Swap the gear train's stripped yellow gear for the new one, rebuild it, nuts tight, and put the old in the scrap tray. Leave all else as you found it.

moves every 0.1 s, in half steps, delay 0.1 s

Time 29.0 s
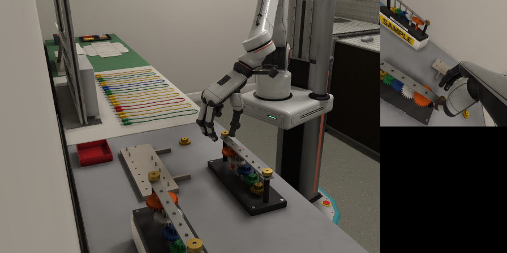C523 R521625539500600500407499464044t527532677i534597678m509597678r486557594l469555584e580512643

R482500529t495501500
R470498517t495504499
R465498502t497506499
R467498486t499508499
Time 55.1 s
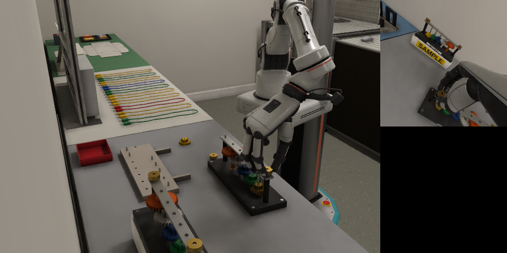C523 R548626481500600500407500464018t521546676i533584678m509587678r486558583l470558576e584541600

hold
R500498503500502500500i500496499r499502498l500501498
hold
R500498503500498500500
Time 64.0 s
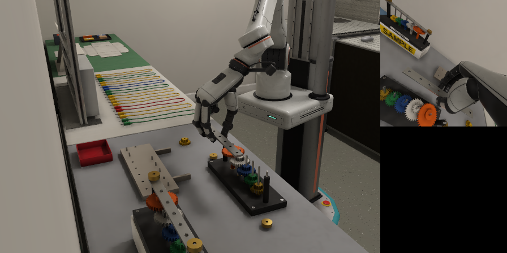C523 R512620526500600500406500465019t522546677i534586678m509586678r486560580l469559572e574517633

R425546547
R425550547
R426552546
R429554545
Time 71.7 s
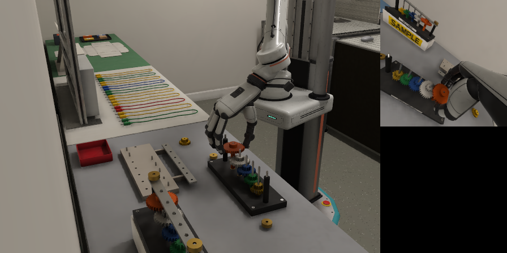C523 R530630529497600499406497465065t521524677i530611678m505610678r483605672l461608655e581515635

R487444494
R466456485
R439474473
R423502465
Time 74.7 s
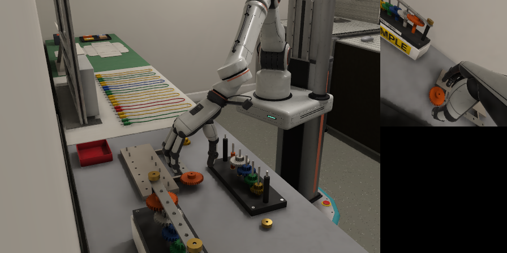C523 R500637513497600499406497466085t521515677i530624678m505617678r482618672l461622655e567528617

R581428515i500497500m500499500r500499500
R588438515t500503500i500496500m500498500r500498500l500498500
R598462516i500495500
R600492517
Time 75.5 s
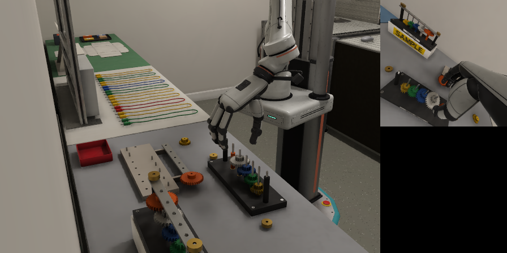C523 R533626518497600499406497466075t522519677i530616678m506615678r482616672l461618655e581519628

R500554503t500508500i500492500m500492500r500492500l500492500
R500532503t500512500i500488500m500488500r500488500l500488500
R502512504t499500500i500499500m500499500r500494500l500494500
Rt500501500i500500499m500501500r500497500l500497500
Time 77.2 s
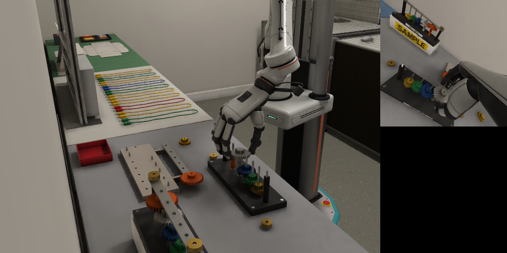C523 R534629518498600499406497466057t521528676i530607678m506606678r483602673l460604655e581519627

R491442505
R470454512
R445468517
R423486522
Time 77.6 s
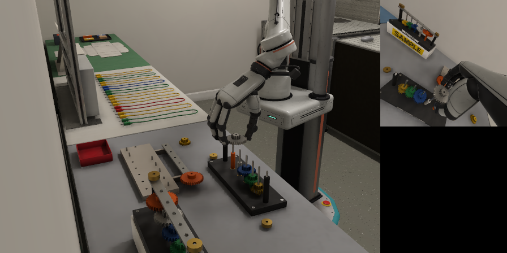C523 R527620520498600500406498465057t521528676i530607678m506606678r483602673l460604655e580517631

R409500526
R409522526
R414542526499500502500
R420556525
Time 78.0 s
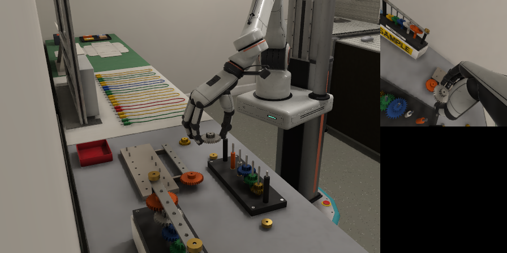C523 R507624525498600500406498465057t521528676i530607678m506606678r483602673l460604655e573519630

R427562523
R434566521
R444568518
R464564512
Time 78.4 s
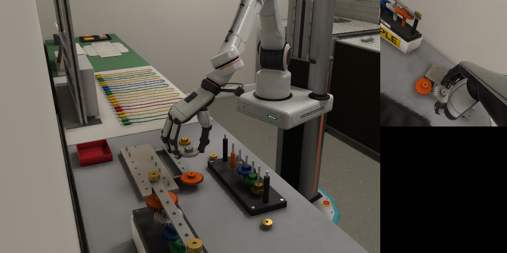C523 R492639529498600500406498465057t521528676i530607678m506606678r483602673l460604655e565523625

R486556507t501505499i500496499
R500542503t500502500i500499500m500499500
R503526503t500499500i500501500m500501500r500501500l500501500
Rt500499500i500502500m500502500r500502500l500502500
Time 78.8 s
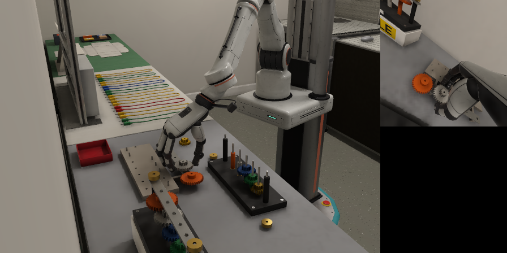C523 R491649530498600500406498465059t521527676i530608678m506606678r483602673l460604655e563526621

R502500501t500498500i500502500m500502500r500503500l500503500
Rt500498500i500502500m500503500r500503500l500503500
Rt500494500i500505500m500506500r500507500l500507500
Rt500494500m500506500r500510500l500510500
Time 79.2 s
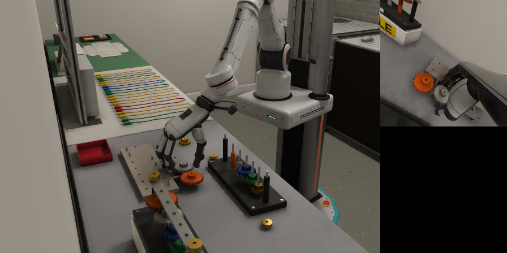C523 R491649529497600499406497465064t521525676i530610678m506609678r483605673l460608655e563526621

R500498503
Rl501504500
Rt500499501
hold
R500494503
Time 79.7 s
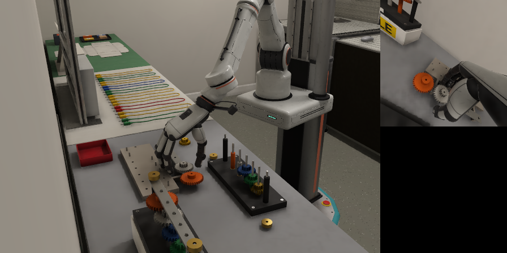C523 R491649529497600499406497465074t521519677i530614678m506614678r482614673l461618655e563526621

R500478503
R503458500
R514438496
R530432488i500499500m500499500l500499500
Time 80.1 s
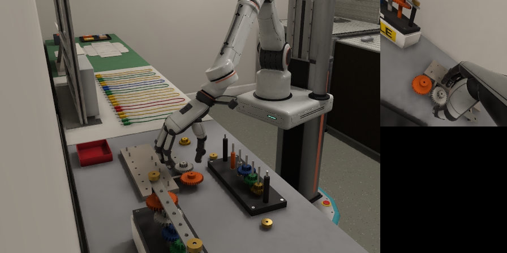C523 R491643529497600499406497465074t521519677i530614678m506614678r482615673l461618655e564525623

R552432478
R567436472t501501500r500499500
R574438470i500499500m500499500
R576440467r500498500l500499500
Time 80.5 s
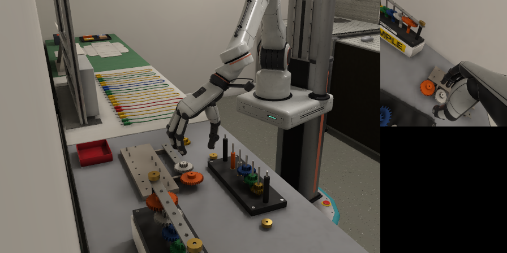C523 R505627523497600499406496465072t521520677i530613678m506613678r482614673l461617655e572520628

R582450463t500505499i500497499m500498499
R584462463t500500499i500499500m500499500l500499500
R587482463t500500499m500499500
R589498461t500501500i500500501r500499500l500499500
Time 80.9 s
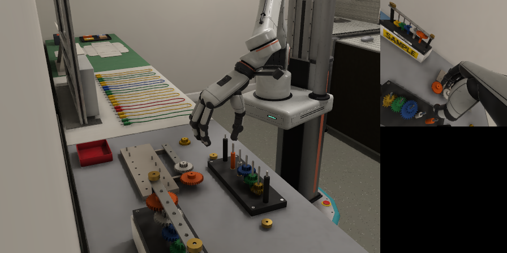C523 R524619514497600499406496465070t521521676i530612678m506612678r483613673l461615655e578520626

R582518466t500506500i500497500m500499500
R564536475t500500501i500499500
R534560487m500499500
R511574496t500498500
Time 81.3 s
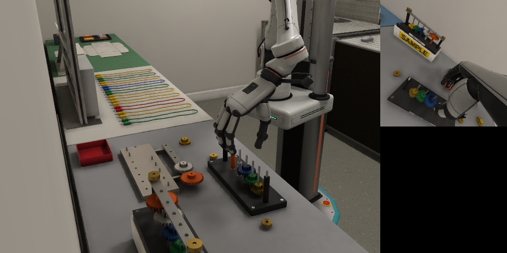C523 R538627508497600500406497465067t521523677i530610678m506611678r483612673l461615655e582523620

R500572503
R499558504t500504500i500495500m500496500r500496500l500497500
R500540503t500510500i500490500m500490500r500491500l500492500
R500524503t500512500i500488500m500488500r500488500l500489500
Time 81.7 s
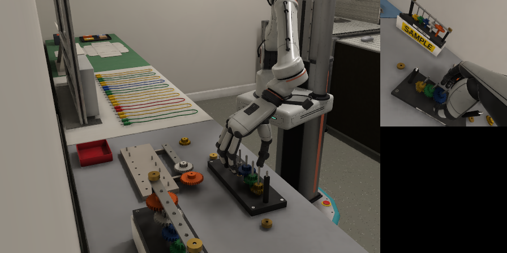C523 R538640508497600500406497465057t522527677i530605678m506606678r483607673l461611655e581527615

Rt500502500i500498500m500499500r500493500
Rt500503499i500498499m500502499r500496500l500496500
Rt500507498i500497498m500501499l500498500
R500500503i500496499
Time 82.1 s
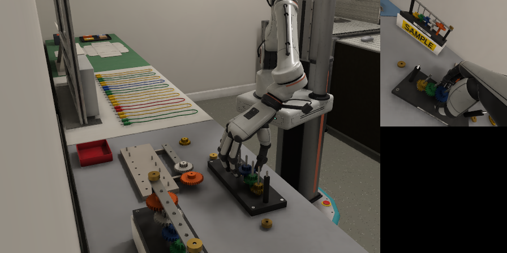C523 R538642508497600499406497465051t522531676i530603678m506604678r483599673l461603655e581527615

Rt501507499i500494499m500497500r500498500l500498500
hold
hold
Rl500499500
R500492503
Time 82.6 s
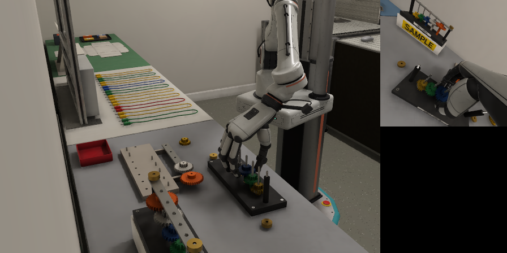C523 R538642508497600499406497465049t522532676i530602678m506602678r483597673l461601655e581527615

R500478503
R500460503
R500446503
R500440503
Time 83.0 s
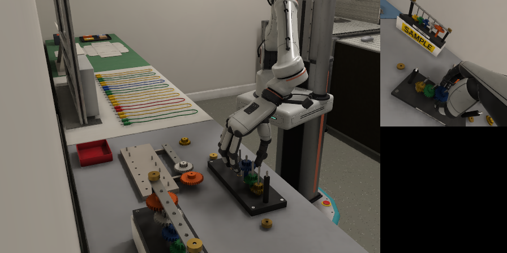C523 R538635508497600499406497465049t522532676i530602678m506602678r483597673l461600655e582525618

R499440502
R496440505
R487446513
R471454523
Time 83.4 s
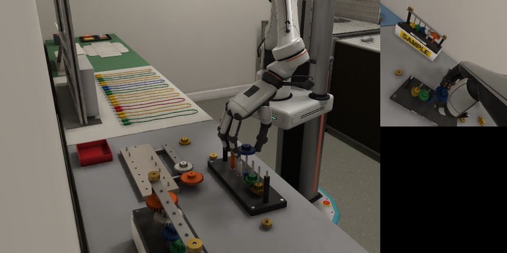C523 R536622509497600499406497465049t522532676i530602678m506602678r483597673l461600655e582522622

R446474538
R427490551
R419498561
R419500561
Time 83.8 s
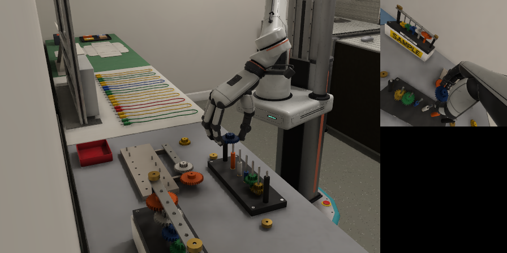C523 R522619519498600499406498465049t522532676i530602678m506602678r483597673l461600655e578518630

R421512559
R422526557
R424538554
R427546554
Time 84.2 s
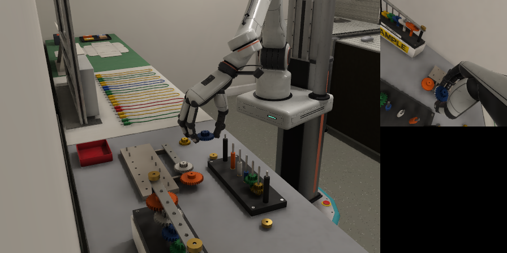C523 R504625531498600499406498465049t522532676i530602678m506602678r483597673l461600655e573517634

R428550553
R433550551
R437554549
R447556539
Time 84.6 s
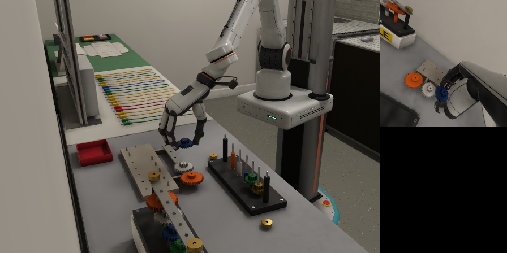C523 R489637542498600499406498465049t522532676i530602678m506602678r483597673l461600655e567518634

R471556523
R491552511t500504500i499496500
R500536503t500501500i500499500m500499500
R502522501t500499500i500501500m500501500r500501500l500501500
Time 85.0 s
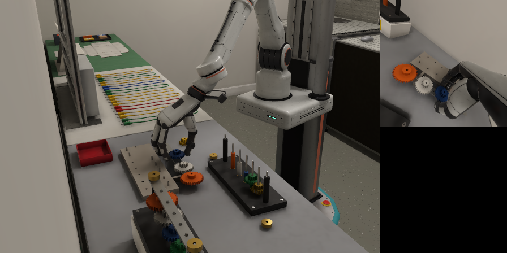C523 R485648545498600499406498465050t522531677i530602678m506602678r483597673l461600655e562521630

Rt500499500i500502500m500502500r500502500l500502500
R502500501t500498500i500502500m500503500r500503500l500503500
Rt500498500i500503500m500503500r500503500l500503500
Rt500494500i500506500m500506500r500509500l500509500
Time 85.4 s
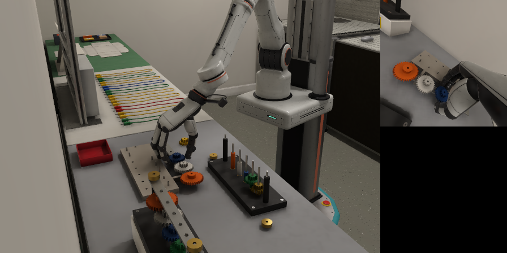C523 R485649545497600499406497465055t522529677i530605678m505605678r483600673l461603655e562522629

Rt500494500i500504500r500511500l500511500
Rr500508500
Ri500501500
hold
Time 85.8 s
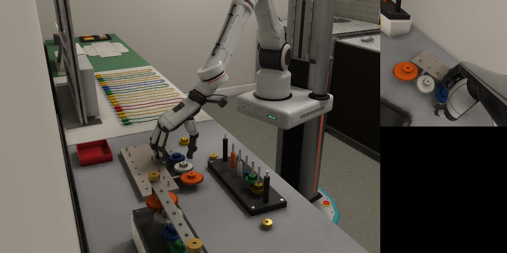C523 R485649545497600499406497465066t521523677i530610678m505610678r482611673l461614655e562522629

hold
R500484503
R502466501
R512444492
R529432477t500501500i500499500r500499500l500499500
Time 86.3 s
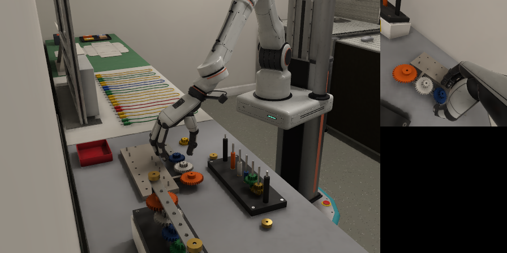C523 R486642544497600499406497465066t521523677i530610678m505610678r482611673l461614655e564520632

R550432461
R566440448m500499500l501500500
R577446441l500499500
R578448440t500501500i500499500r500499500l500500499
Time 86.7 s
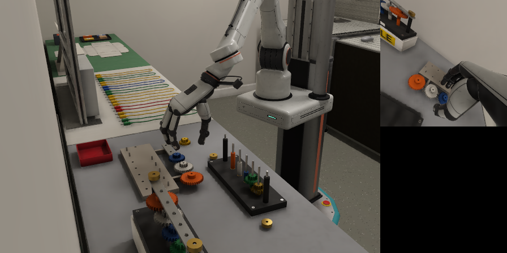C523 R499629533497600499406497466064t521524677i530609678m505609678r483610673l461613655e571518633

R578450440l500499500
R579452438i500499500m500499500
R580466437t500503500i500498500r500499500l500499500
R583482434t499500500i500499500l500501500
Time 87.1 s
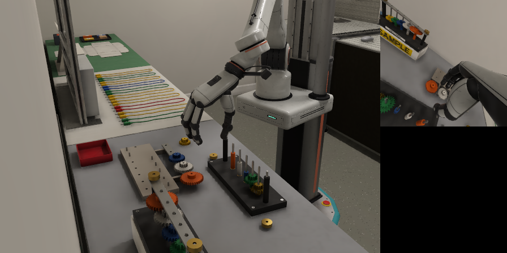C523 R517619519497600499406497466062t522525677i530608678m505608678r483609673l461612655e576519629

R586494433t500502500i500499500m500499500l500499500
R586498433t500501500r500499500
R579510438t500503500i500498500l500498500
R567528446t500500501i500499500m500499500
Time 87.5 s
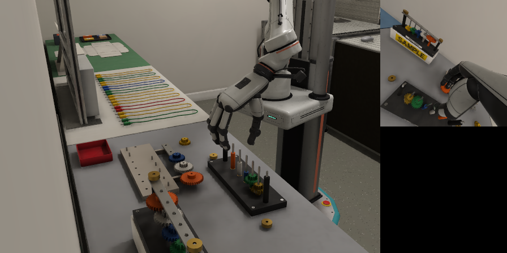C523 R533619505497600500406497465060t521526677i530607678m505608678r483608673l461611655e580522621

R544554466t500499500
R517574488i500501500
R503580503
R499574504t500501500i500499500m500499500r500499500l500499500
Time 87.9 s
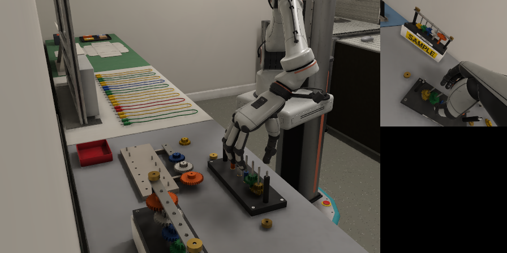C523 R541635499497600500406497465059t521526677i530607678m506607678r483608673l461611655e583530611

R499558504t500507500i500493500m500494500r500493500l500494500
R499538504t500512500i500488500m500488500r500488500l500488500
R500516503t500511500i500489500m500489500r500489500l500488500
R500506503t500502500i500499500m500501500r500496500l500495500
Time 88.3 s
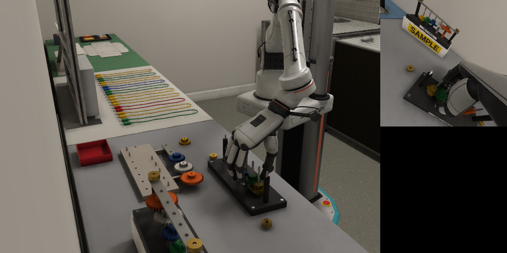C523 R541644499497600499406497465042t521535677i530599678m505598678r483598673l461601655e582532608

Rt500503498i499499498m500503499
Rt501505498i499498498
Rt501508499i500494499m500497500
R500496503t501506499r500497500l500498500
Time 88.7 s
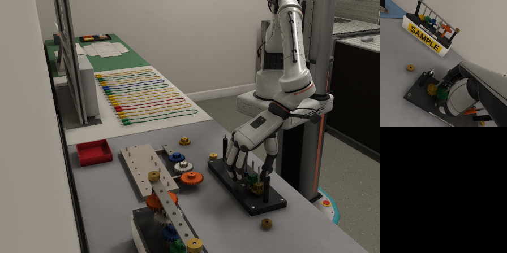C523 R541645499497600499406497465042t521536676i530599678m505599677r483596673l461599655e582533608

hold
Rt500507499i499493499m500498499r500497500l500497500
hold
hold
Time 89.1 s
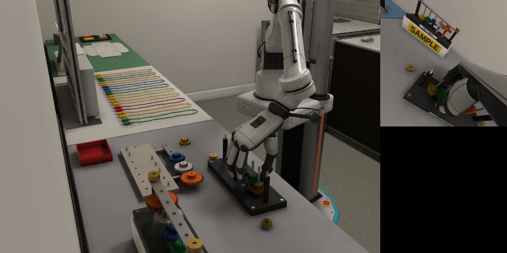C523 R541645499497600499406497465041t521536676i530598678m505598678r483593673l460596655e582533608

R500486503
R500468503
R500452503
R500442503
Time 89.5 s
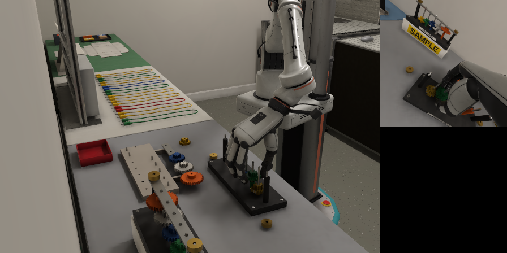C523 R541639499497600499406497465041t521536676i530598678m505598677r483593673l460595655e582531610

R500438503
R500438503
R497440503
R494442508
